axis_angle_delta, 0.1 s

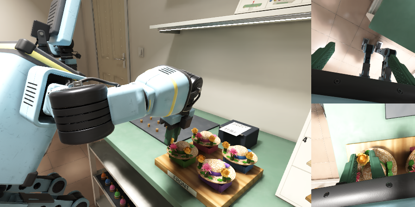R 291 -551 94, 3 25 -97, 99 -16 -1, 24. L 366 215 205, 0 0 -100, 0 -100 0, 110. Base. Camera -188 -855 407, 75 58 -31, 61 -79 0

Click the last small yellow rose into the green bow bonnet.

right position: 0.0 -0.2 -1.0; gripper: 0.0
base: 0.0 0.0 0.0
